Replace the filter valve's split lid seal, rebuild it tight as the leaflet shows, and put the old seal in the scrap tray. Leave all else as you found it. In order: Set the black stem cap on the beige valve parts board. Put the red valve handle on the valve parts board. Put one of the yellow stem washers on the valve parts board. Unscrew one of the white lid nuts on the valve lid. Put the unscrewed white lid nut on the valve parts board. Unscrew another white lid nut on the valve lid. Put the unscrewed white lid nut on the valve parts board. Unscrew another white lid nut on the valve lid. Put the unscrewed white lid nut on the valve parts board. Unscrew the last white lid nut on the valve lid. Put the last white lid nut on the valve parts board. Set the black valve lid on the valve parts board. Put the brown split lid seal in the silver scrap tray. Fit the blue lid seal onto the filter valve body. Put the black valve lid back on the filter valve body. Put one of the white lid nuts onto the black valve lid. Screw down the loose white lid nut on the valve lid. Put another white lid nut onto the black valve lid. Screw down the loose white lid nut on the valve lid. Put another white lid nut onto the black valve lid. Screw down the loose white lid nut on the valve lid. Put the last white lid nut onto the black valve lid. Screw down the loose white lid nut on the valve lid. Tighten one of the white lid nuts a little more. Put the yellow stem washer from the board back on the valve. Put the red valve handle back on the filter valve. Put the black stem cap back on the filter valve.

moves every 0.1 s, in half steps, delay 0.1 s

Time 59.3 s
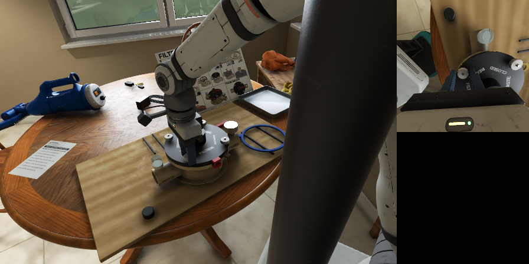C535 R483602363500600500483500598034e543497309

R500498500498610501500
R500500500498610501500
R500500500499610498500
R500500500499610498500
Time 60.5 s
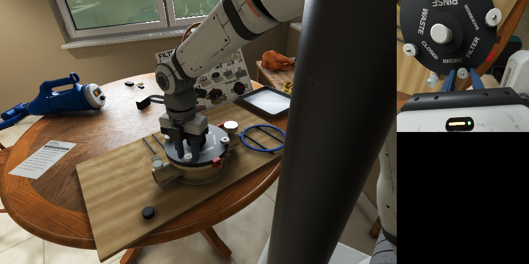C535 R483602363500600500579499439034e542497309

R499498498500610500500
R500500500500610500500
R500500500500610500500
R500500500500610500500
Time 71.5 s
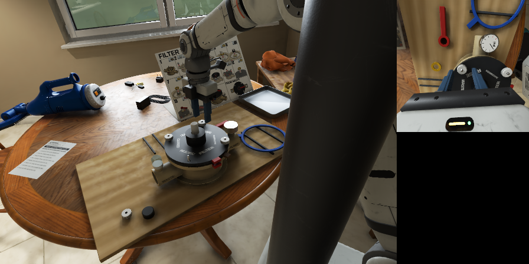C535 R492598405500600500567500426043e540508332

R498522501
R500518500
R500514500
R502508499
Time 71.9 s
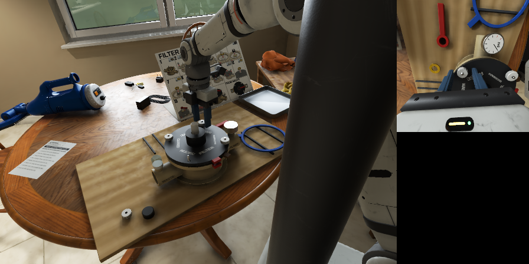C535 R492602405500600500567500426043e539509333

hold
R500500500
R500500500502500499470
R500500500
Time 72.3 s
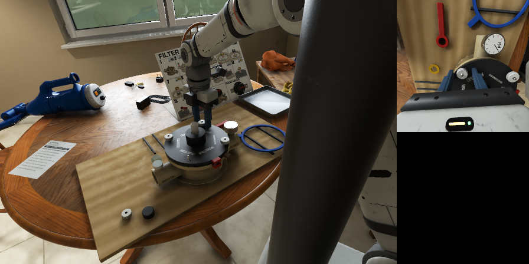C535 R492603405500600500567500426043e539508333

hold
hold
hold
hold
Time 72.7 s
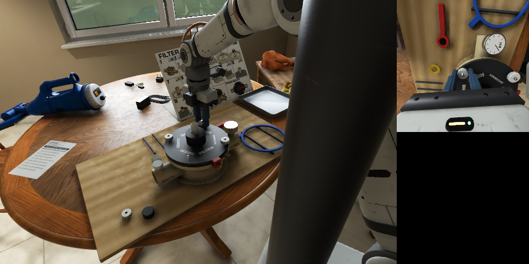C535 R492602406500600501567501426025e539508333

hold
hold
R501500497500456500500
R501500497500412500500
R501500497500396500500
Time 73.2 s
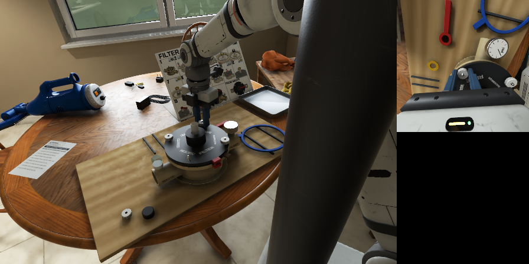C535 R492602406500600500587500451025e539509333

R501500497500396500500
R501500497500396500500
R502500499502394499500
R502498499502394499500
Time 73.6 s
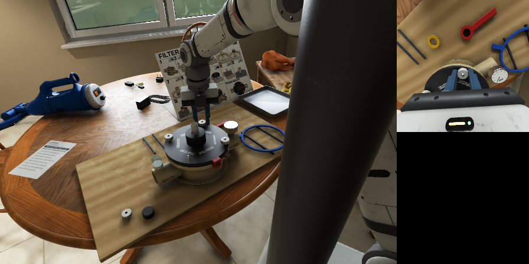C535 R492602406500600500596500527025e539509333

R502498499500396500500
R502498499500396500500
R502500499500394500500
R502498499500394500500
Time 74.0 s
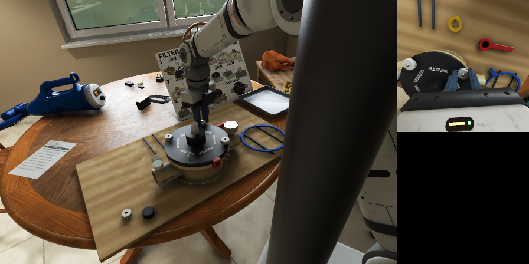C535 R492602406500600500549500587025e538509334

R502498499500396500500
R502500499501396502500
R502500499501396502500
R502500499500396500500
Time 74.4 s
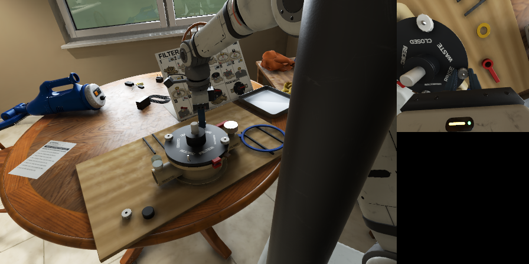C535 R492602405500600500464500593025e539509334

R502498499502396499500
R502498499502396499500
R502498499503396501500
R502498499503396501500
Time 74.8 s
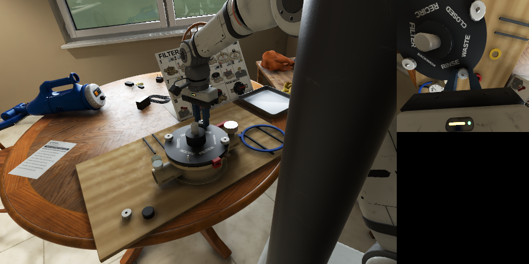C535 R492602405500600499413500549025e539509334

R502500499503396501500
R502498499501396502500
R502498499501402502514
R500498500501440502509
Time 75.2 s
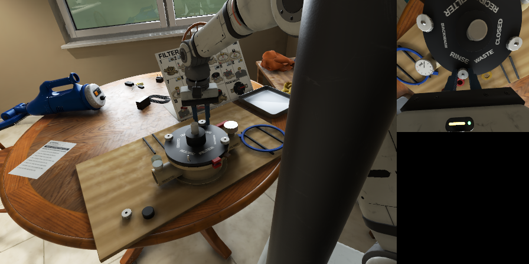C535 R492602405500600500405500469033e539509333

R500500500501480502500
hold
R500500500500500500500
hold
hold
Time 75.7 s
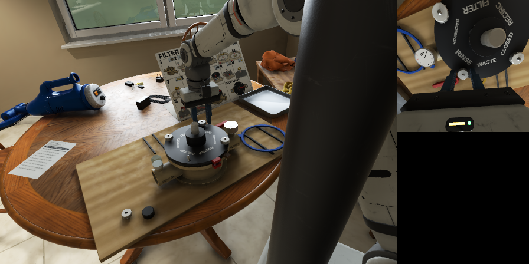C535 R492602405500600500406500466034e539509333

R500500500500546500500
R500500500500592500500
R500498500500610500500
R500498500498610501500
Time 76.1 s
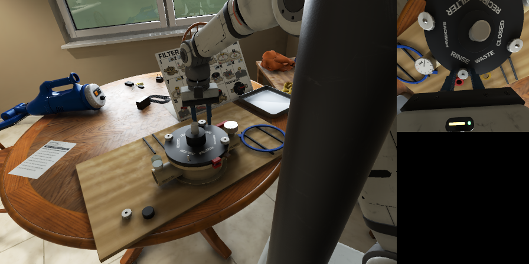C535 R492602405500600500400500509034e539508333

R500500500498610501500
R500500500499610498500
R500500500499610498500
R500500500498610501500
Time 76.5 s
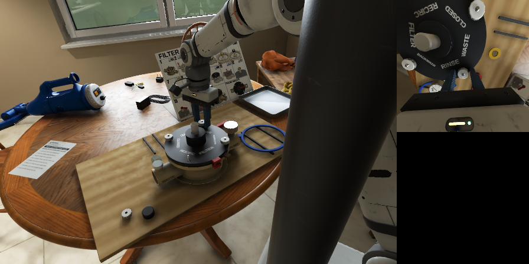C535 R492602405500600500449500586034e539509333

R502500499498612501500
R502500499500612500500
R500500500499610498500
R500500500497610499500
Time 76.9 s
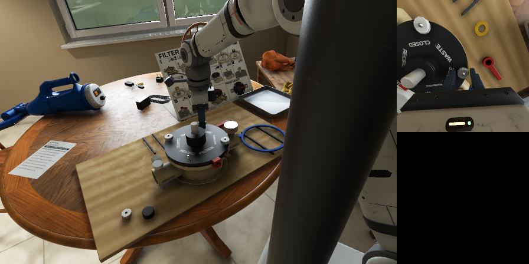C535 R492602405500600500520500598034e539509333

R500500500498610501500
R500498500500610500500
R500498500500610500500
R500500500500610500500
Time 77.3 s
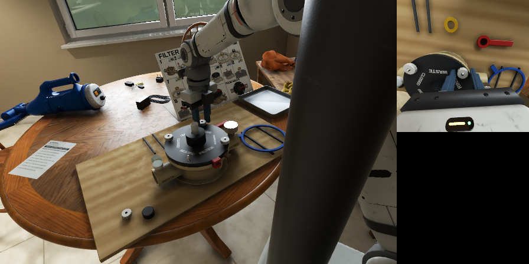C535 R492602405500600500586500551034e539509333

R500500500498610501500
R500500500498610501500
R500500500499610498500
R500500500499610498500
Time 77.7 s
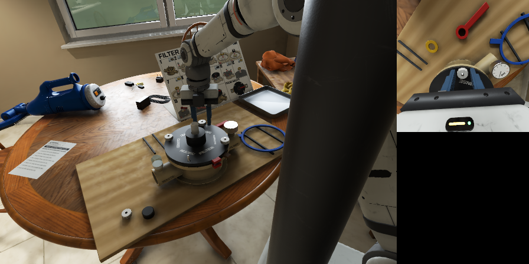C535 R492602405500600500596500471034e539509333

R499500498500610500500
R500500500500610500500
R500498500498610501500
R500500500498610501500
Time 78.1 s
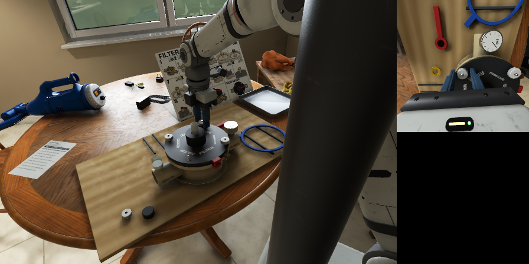C535 R492602405500600500533500406034e539509334

R500500500500612500500
R500500500500612500500
R500498500500610500500
R500498500500602500500
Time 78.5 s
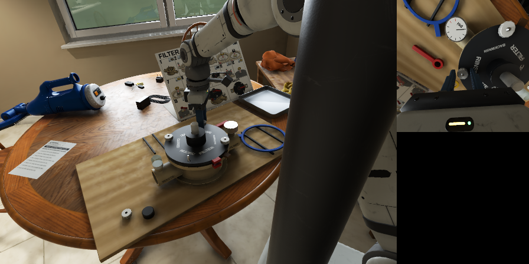C535 R492602405500600500452500412034e539509333

R500500500500564500500
hold
hold
R500500500500500500479
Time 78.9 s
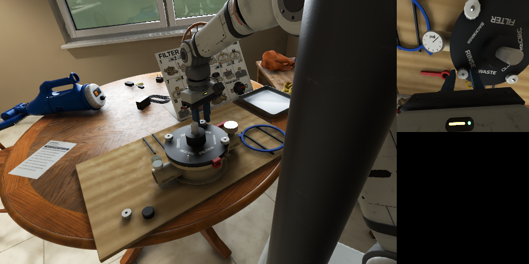C535 R492602405500600500429500429034e539509333

hold
hold
hold
hold
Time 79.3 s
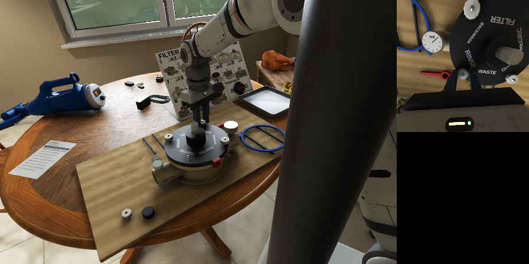C535 R492602405500600500429500429025e539509333

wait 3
R502498499500454500500
R502498499500406500500
R502498499502390499500
R502498499502390499500
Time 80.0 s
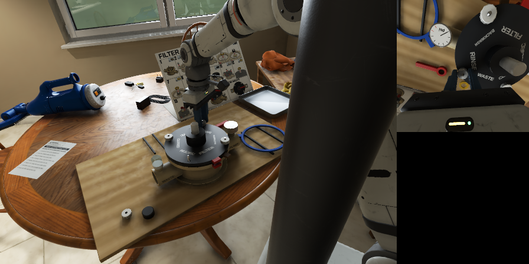C535 R492602405500600500467500406025e539509333

R502498499502390499500
R502498499502388499500
R502498499503388501500
R502498499503390501500
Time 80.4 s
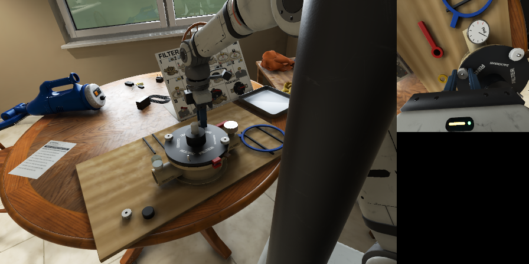C535 R492602405500600500556499417025e539509334

R502498499503390501500
R502498499501388502500
R502498499501388502500
R502498499501390502500
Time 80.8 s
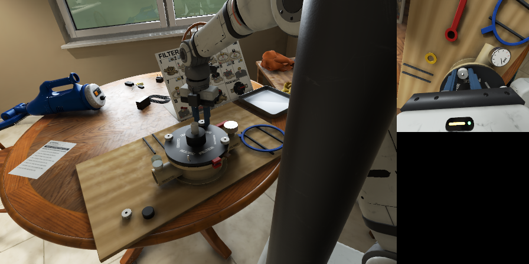C535 R492602405500600500597500476025e539509334

R502498499501390502500
R502498499501388502500
R502498499501388502500
R502498499501388502500
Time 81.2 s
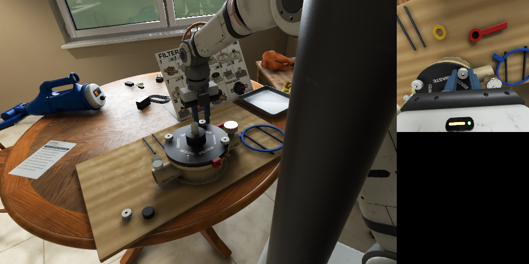C535 R492602405500600500583500556025e538509334

R502498499501390502500
R502498499501390502500
R502498499500388500500
R502498499502388499500
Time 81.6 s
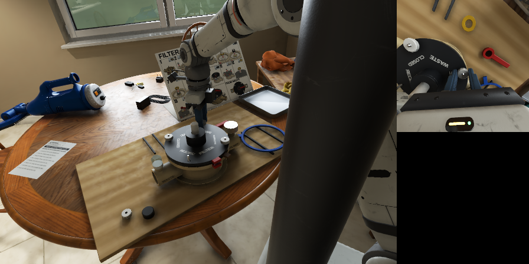C535 R492602405500600500504500600025e539509334

R502498499503390501500
R502498499503390501500
R502498499503390501500
R502498499503390501500
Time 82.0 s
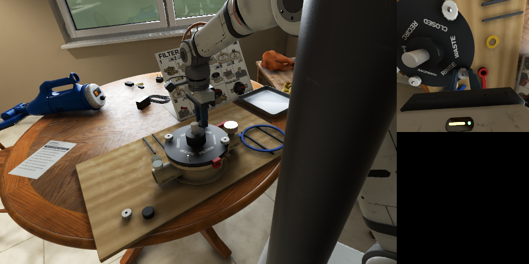C535 R492602405500600499436500577025e539509334

R502498499503388501500
R502498499503388501500
R502498499501390502500
R502498499501398502515
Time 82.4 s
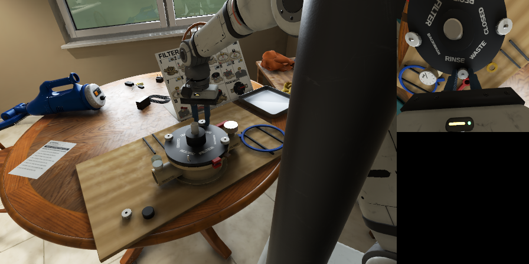C535 R492602405500600500400500494025e539509333

R500498500501436502508
hold
R500500500501496502500
hold
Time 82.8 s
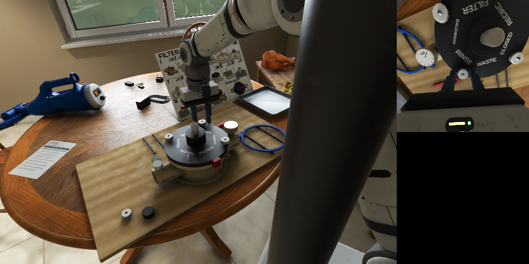C535 R492602405500600500406500466033e539509333

hold
hold
R500500500499548498500
R500500500499594498500
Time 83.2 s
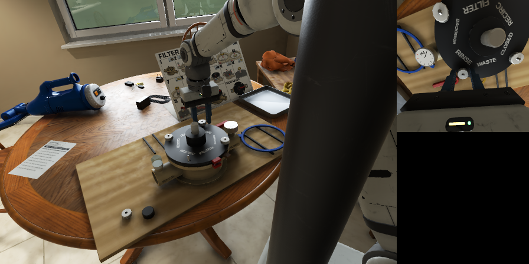C535 R492602405500600500401500489033e539509333

R500500500500608500500
R500498500498610501500
R500498500498610501500
R500500500500610500500
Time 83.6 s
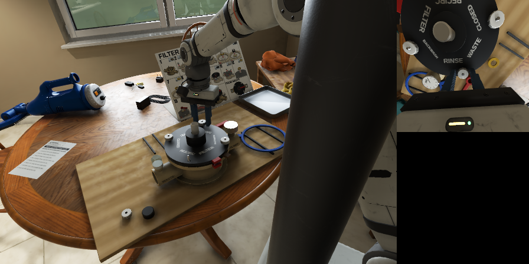C535 R492602406500600500418500558033e539509333

R500500500500610500500
R500500500499610498500
R500500500497610499500
R499500498500610500500
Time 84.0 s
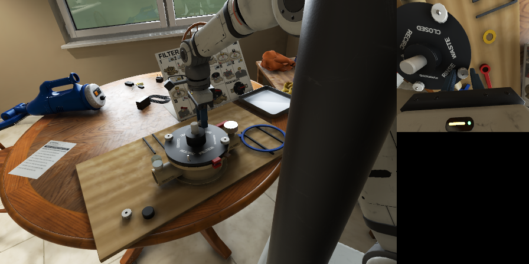C535 R492602405500600500498500600033e539509333

R502500499500612500500
R500500500498610501500
R500500500498610501500
R500498500499610498500
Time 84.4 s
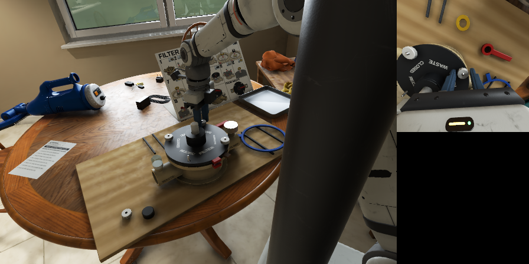C535 R492602405500600500566500575033e539509333

R500498500499610498500
R500500500500610500500
R500500500500610500500
R500500500498610501500
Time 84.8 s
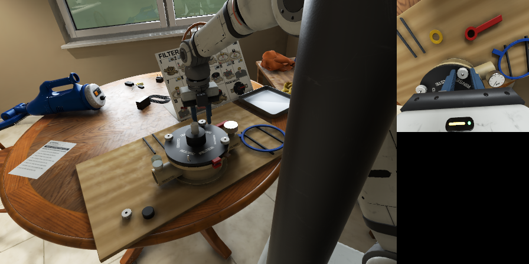C535 R492602405500600500600500492033e539509333

R500500500498612501500
R500500500500612500500
R500498500500610500500
R500500500500610500500
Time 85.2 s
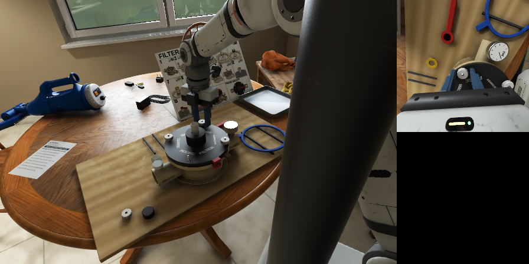C535 R492602405500600500560500420033e539509333

R502500499500610500500
R499500498500610500500
R500498500498610501500
R500500500498610501500
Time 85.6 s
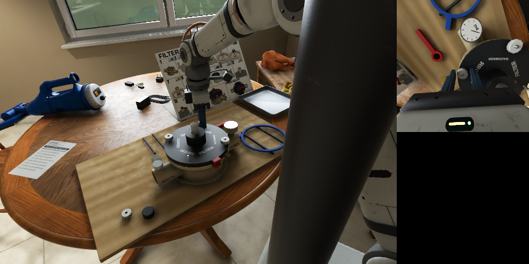C535 R492602405500600500492500400033e539509333

R500500500500610500500
R500500500499602498500
R500500500500564500500
R500500500500524500500
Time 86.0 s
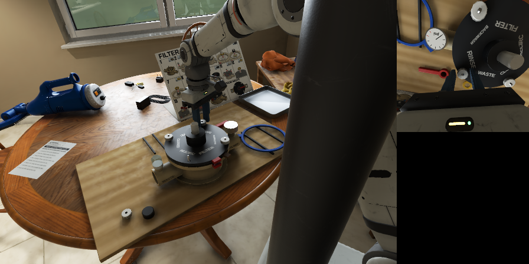C535 R492602405500600500429500429033e539509333

hold
R500500500500498500480
hold
hold
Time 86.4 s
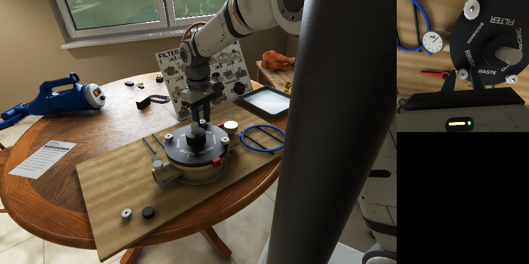C535 R492602405500600500429500429027e539509333

hold
hold
hold
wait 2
R500498500500454500500
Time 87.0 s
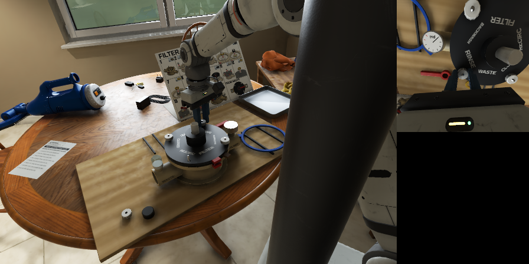C535 R492602405500600500430500429024e539509333

R500498500500408500500
R500498500500392500500
R500498500500390500500
R500498500501390502500
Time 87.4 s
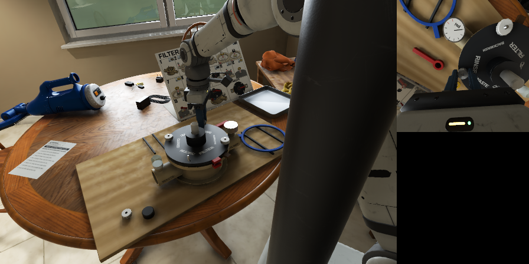C535 R492602405500600500508500400024e539509334

R500498500501390502500
R500498500503390501500
R500498500503388501500
R499498498501388502500
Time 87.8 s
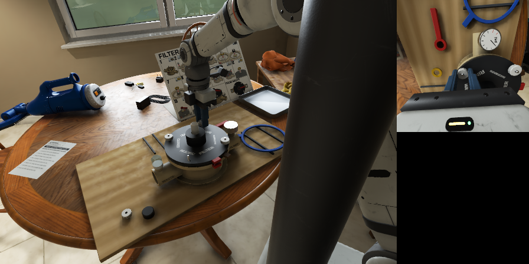C535 R492602406501600500572500431024e539509333

R499498498501390502500
R501498497501390502500
R501498497501390502500
R501498497501390502500
